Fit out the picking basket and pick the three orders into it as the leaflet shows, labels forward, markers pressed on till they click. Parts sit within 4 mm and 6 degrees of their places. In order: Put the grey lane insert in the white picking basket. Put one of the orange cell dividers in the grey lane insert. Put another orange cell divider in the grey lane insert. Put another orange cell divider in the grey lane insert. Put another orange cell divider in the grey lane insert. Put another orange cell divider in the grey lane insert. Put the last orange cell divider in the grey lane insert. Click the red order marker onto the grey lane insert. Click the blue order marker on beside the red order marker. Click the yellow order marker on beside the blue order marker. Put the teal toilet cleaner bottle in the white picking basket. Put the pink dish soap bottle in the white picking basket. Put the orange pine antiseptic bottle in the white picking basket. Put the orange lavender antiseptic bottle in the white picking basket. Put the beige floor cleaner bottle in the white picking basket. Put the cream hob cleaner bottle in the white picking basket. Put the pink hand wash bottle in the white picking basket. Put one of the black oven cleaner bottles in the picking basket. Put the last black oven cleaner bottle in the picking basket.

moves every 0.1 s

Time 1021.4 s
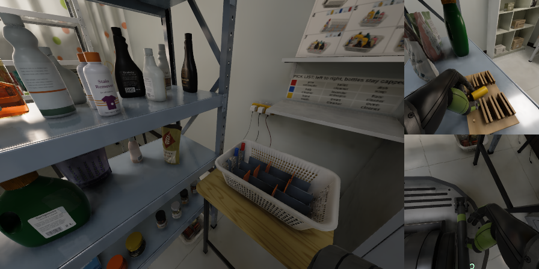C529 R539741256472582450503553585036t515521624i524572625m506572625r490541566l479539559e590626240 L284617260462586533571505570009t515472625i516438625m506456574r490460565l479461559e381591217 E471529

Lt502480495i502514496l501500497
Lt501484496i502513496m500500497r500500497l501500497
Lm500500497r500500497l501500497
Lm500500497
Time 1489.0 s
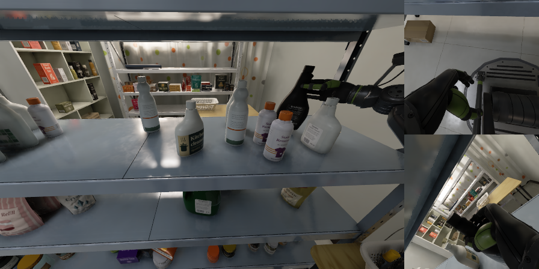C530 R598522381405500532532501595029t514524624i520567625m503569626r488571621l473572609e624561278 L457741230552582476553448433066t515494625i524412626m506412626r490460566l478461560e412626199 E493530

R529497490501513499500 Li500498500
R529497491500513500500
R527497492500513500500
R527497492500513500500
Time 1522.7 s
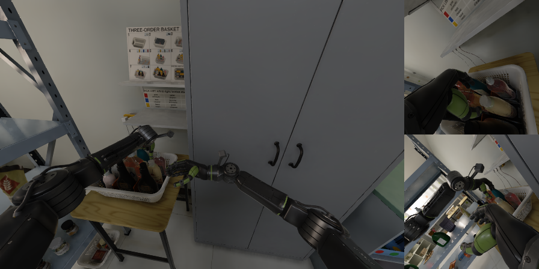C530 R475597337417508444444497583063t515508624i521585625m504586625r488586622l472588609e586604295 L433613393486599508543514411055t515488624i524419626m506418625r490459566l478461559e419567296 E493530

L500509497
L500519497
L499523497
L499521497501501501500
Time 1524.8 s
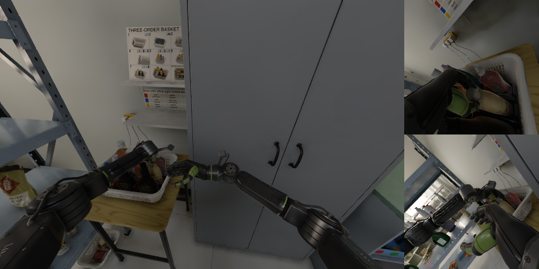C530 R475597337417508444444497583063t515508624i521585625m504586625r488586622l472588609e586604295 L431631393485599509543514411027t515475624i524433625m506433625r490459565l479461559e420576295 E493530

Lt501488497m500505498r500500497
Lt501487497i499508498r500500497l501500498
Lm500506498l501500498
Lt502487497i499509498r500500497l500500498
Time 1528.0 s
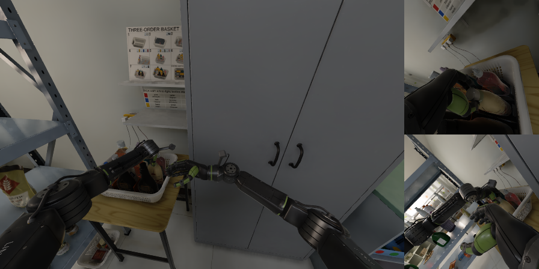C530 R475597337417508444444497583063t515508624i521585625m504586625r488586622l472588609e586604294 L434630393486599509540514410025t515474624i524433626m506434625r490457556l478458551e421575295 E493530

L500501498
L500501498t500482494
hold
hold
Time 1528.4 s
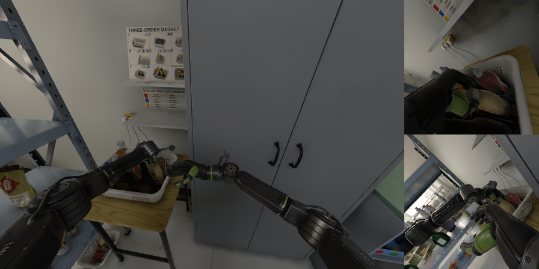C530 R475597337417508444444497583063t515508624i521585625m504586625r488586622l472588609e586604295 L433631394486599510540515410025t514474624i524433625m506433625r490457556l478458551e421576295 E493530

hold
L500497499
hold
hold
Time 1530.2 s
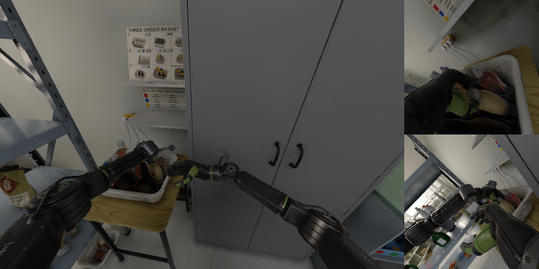C530 R475597337417508444444497583063t515508624i521585625m504586625r488586622l472588609e586604295 L433631393486599509540514410029t514476624i524431626m506431625r490457556l478458551e421575295 E493530

Lt500510500i499488500m500489500r500500503l500501501
Lt501508500i500491500m501488500r500500504l501502505
Lm501493500r500501504l500501504
Lm500499500r500503506l500501503
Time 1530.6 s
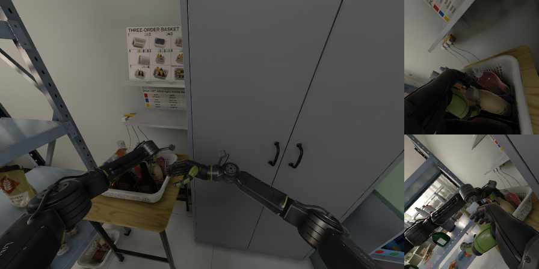C530 R475597337417508444444497583063t515508624i521585625m504586625r488586622l472588609e585604295 L433631394486599509540514410049t515484624i524421626m506419625r490457560l478460554e421575295 E493530

Lm500502500l501502503
Ll501502503
L501491498r500500502
L502481498r500500502
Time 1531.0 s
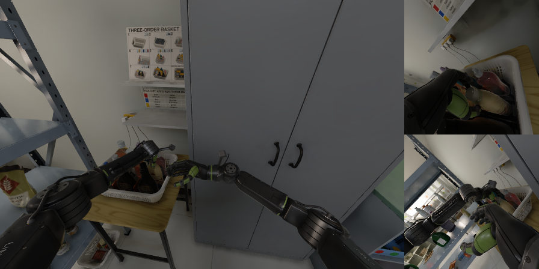C530 R475597337417508444444497583063t515508624i521585625m504586625r488586622l472588609e585604295 L433629393486599509540514409049t515485624i524421626m506421625r490460565l479462558e420575295 E493530

L502476498l500499501
L501477497
L501485498l500499501
Ll500500501
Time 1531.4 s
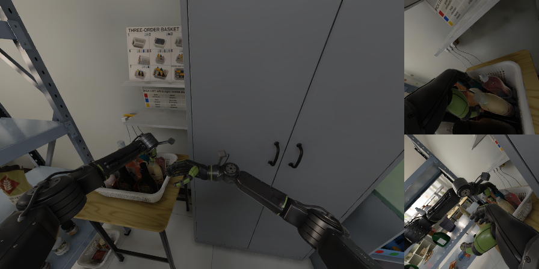C530 R475597337417508444444497583063t515508624i521585625m504586625r488586622l472588609e585604295 L434621393486599510540515410049t515485624i524421626m506421625r490460566l479461559e419571295 E493530

L500498499
hold
hold
hold
L501486498
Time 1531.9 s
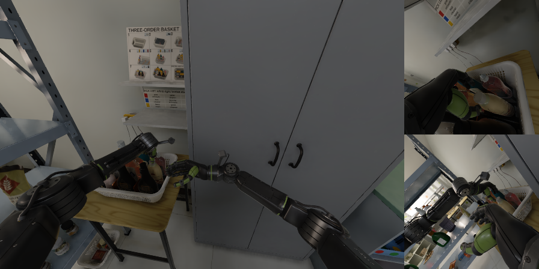C530 R475597337417508444444497583063t515508624i521585625m504586625r488586622l472588609e585604295 L434620393486599509540514409049t515485624i524421626m506421625r490460566l478461559e419571295 E493530

L501473498
L499465495
L498465489e490482498
L497470476
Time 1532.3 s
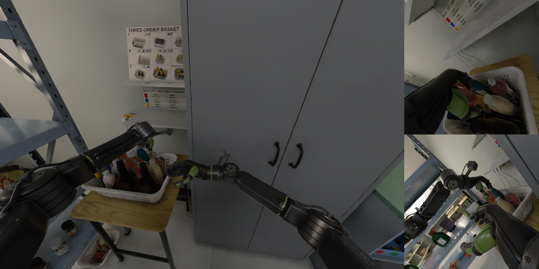C530 R475597337417508444444497583063t515508624i521585625m504586625r488586622l472588609e585604295 L434606390485598510540515410049t515485624i524421626m506421625r490460566l478461559e415565294 E493530

L495479462
L493486455
L493489453
L494491452
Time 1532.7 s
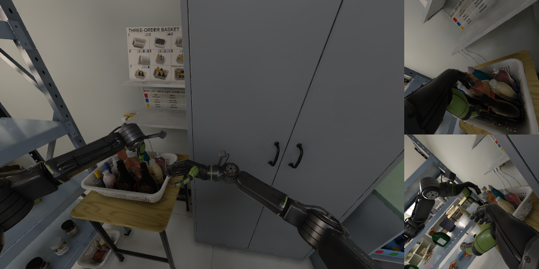C530 R475597338417508444444497583063t515508624i521585625m504586625r488586622l472588609e586604295 L431600371485598510540516410049t515485624i524421626m506421625r490460566l478461559e400563285 E493530

L494491453e472496476
L494490453e475495476
L494490453e477495476
L494491454
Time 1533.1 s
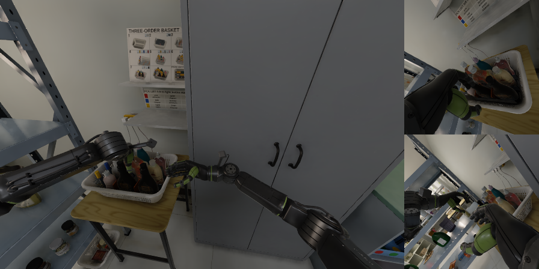C530 R475598338417508444444497583063t515508624i521585625m504586625r488586622l472588609e585604295 L428596351485598510540516410049t515485624i524421626m506421625r490460566l478461559e388561274 E493530

L495492456
L496492464
L497495473
L499497485
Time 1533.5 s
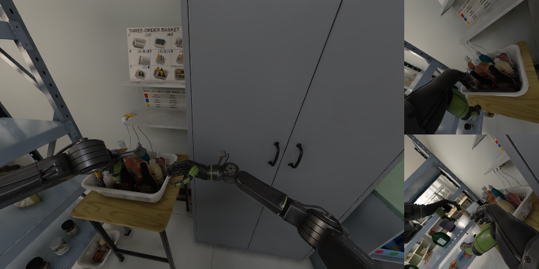C530 R475597338417508444444497583063t515508624i521585625m504586625r488586622l472588609e586604295 L426593337485598510540515410049t515485624i524421626m506421625r490460566l478461559e381561266 E493530

hold
hold
hold
hold
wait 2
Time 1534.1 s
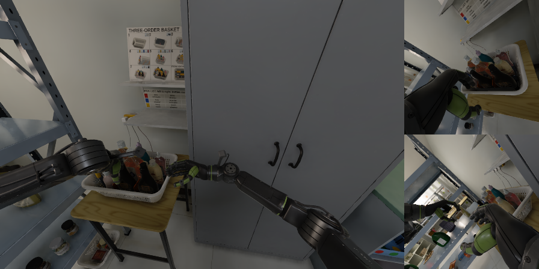C530 R475597338417508444444497583063t515508624i521585625m504586625r488586622l472588609e585604295 L426593337486598510540515410049t515485624i524421626m506421625r490460566l478461559e381561265 E493530

hold
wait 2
L502498499
hold
hold
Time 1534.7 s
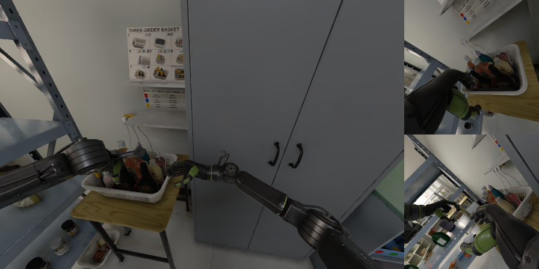C530 R475597338417508444444497583063t515508624i521585625m504586625r488586622l472588609e585604295 L426593337486598509540515410049t515485624i524421626m506421625r490460566l478461559e381561265 E493530

L500499499
hold
hold
L501499499
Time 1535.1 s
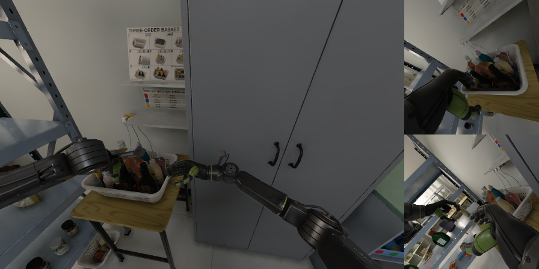C530 R475597338417508444444497583063t515508624i521585625m504586625r488586622l472588609e586604295 L426593337486598510540515410049t515485624i524421626m506421625r490460566l478461559e381561265 E493530

hold
hold
hold
hold
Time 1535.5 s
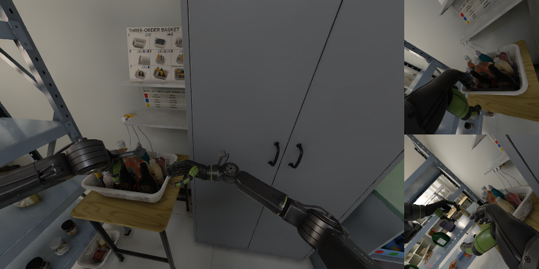C530 R475597338417508444444497583063t515508624i521585625m504586625r488586622l472588609e586604295 L426593337486598509540515410049t515485624i524421626m506421625r490460566l478461559e381561265 E493530

done
